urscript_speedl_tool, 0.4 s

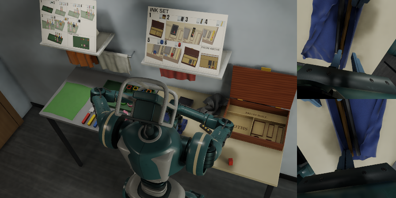R -53 1481 1043, -1 100 0, 37 0 93, 2. L -174 1470 1085, 0 100 -1, -36 -1 -93, 31. Base. Camera 1512, -11 75 65, 99 15 0

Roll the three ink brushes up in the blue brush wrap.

speedl(in_tool([0.000, 0.000, 0.000, 0.00, 0.00, 0.00]), a=5) # right
rq_move(255) # right
speedl(in_tool([-0.008, 0.015, -0.001, 0.00, 0.00, 0.00]), a=5) # left
rq_move(151) # left
set_base([0.000, 0.000, 0.000])
